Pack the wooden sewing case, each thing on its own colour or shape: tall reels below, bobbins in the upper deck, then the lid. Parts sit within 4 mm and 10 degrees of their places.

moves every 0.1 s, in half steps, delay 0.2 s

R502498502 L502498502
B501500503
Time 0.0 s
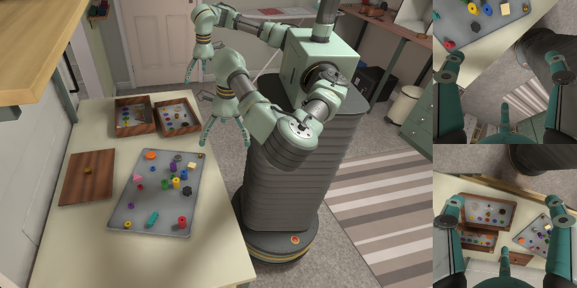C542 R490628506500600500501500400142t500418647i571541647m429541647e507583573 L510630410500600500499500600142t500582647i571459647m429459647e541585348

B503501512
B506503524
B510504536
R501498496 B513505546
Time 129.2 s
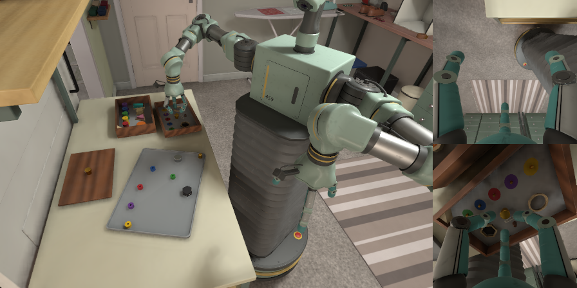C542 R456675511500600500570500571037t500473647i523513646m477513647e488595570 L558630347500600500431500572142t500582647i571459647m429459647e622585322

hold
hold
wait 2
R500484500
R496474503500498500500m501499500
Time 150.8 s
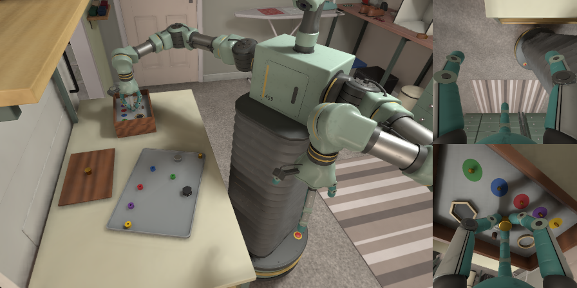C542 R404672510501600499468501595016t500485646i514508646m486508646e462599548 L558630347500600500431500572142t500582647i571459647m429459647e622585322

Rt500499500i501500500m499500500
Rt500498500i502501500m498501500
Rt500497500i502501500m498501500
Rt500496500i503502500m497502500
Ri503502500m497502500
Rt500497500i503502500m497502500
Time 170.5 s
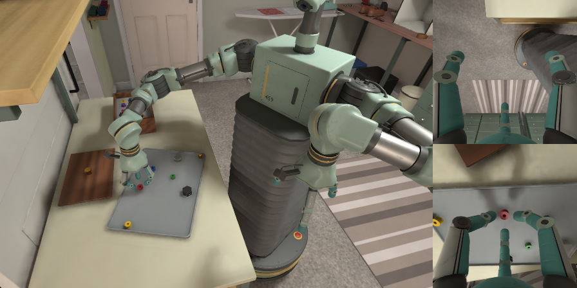C542 R434679401500600500562500578035t500474647i522513647m478512647e446619471 L558630346500600500431500572142t500582647i571459647m429459647e622585322

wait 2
R502498502
R502504502
R502508502
R502512502
R500512500
R500512500
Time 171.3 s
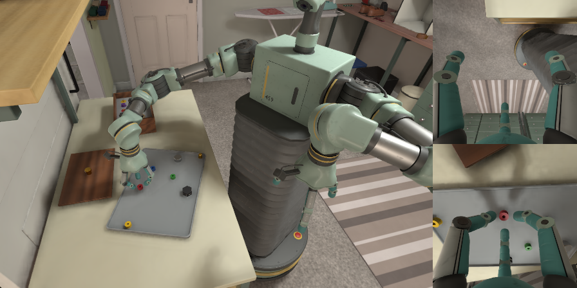C542 R434680401500600500562500578035t500474647i522513647m478512647e446620471 L558630346500600500431500572142t500582647i571459647m429459647e622585322

R502512502
R502512502
R502512502
R502512502
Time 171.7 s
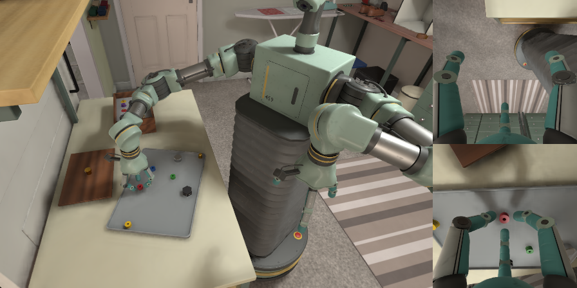C542 R434683401500600500562500578035t500474647i522513647m478512647e447621470 L558630346500600500431500572142t500582647i571459647m429459647e622585322

R502510502
hold
hold
hold
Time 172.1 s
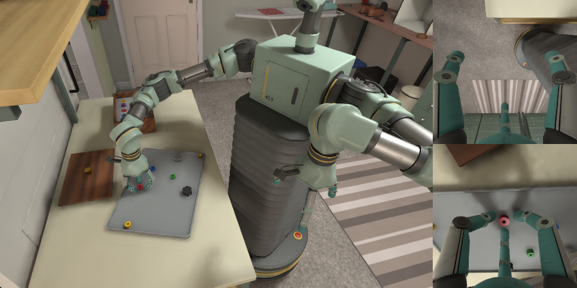C542 R434685401500600500562500578035t500474647i522513647m478512647e447622470 L558630346500600500431500572142t500582647i571459647m429459647e622585322

Rt500503500i498498500m503499500
Rt500506500i495497500m505497500
hold
Rt500506500i495497500m505497500
Rt500506500i495497500m505497500
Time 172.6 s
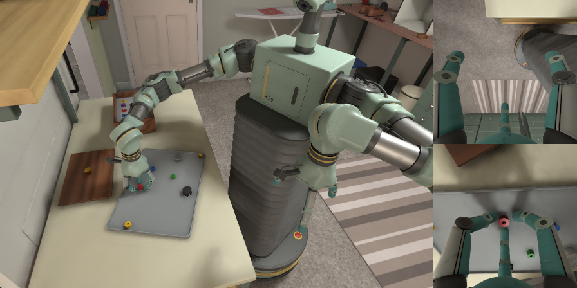C542 R434685401500600500562500578028t500478647i520511647m481511647e447622470 L558630346500600500431500572142t500582647i571459647m429459647e622585322

Rt500506500i495497500m505497500
Rt500506499i494497499m505497499
Rt500500499i494496499m501499499
Rt500504498i495497497m506496497
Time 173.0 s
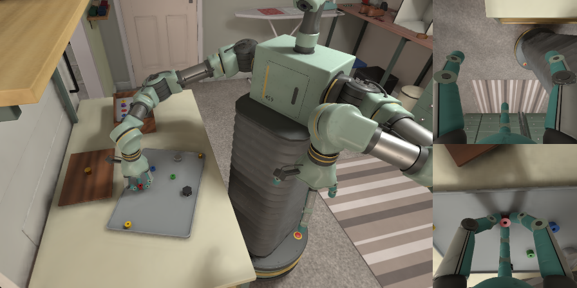C542 R434685401500600500562500578018t500484647i515509648m485509648e447622470 L558630346500600500431500572142t500582647i571459647m429459647e622585322

Rt500509496i490494494m511493494
Rt500510496i490494494m513493494
R500488502m512494494
R500474502
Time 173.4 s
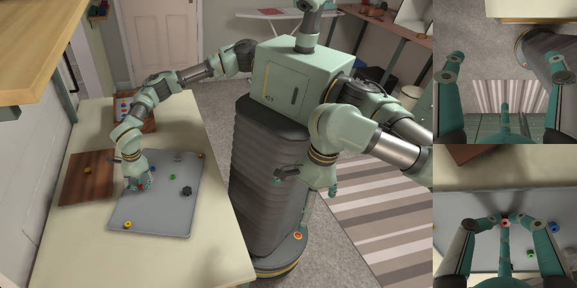C542 R434685401500600500562500578016t500485647i514508647m486508647e447622470 L558630346500600500431500572142t500582647i571459647m429459647e622585322

R499448506500502502500m511493494e494478499
R498424512500504502500e489466505
R495410524500508500500
R489408537500512500500
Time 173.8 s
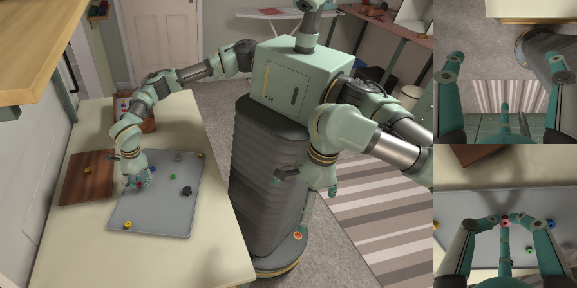C542 R434681401500600500563500578015t500485647i514508647m486508647e447621471 L558630346500600500431500572142t500582647i571459647m429459647e622585322

R482420556500518500500
R474432573500524500500
R465448594500530500500
R459462612500536498500
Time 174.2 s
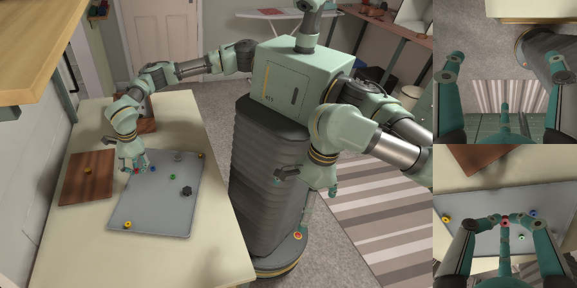C542 R432667407499600500568501573015t500485647i514508647m486508647e444614475 L558630346500600500431500572142t500582647i571459647m429459647e622585322

R455476625500540498500
R452484631500544500500
R452490633500548500500
R452492633500550500500
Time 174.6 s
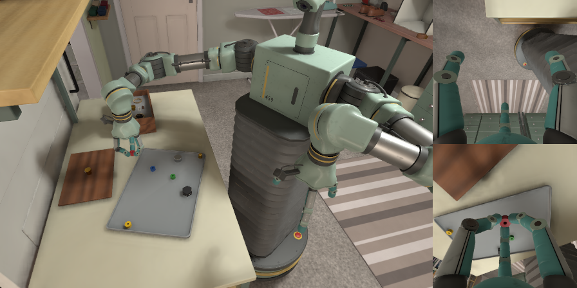C542 R425662424500600500581500559015t500485647i514508647m486508647e442610490 L558630346500600500431500572142t500582647i571459647m429459647e622585322

R454494631500550500500
R454494629502550500500
R455494627502550500500
R455492627502550500500
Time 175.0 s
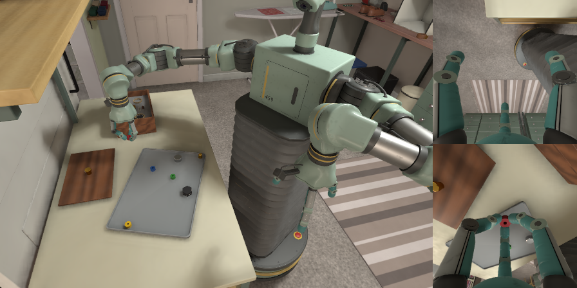C542 R417661445500600499594501535015t500485647i514508647m486508647e444609508 L558630347500600500431500572142t500582647i571459647m429459647e622585322

R454492629500550500500
R454492631500550500500
R452492633500550500500
R452494635500548500500
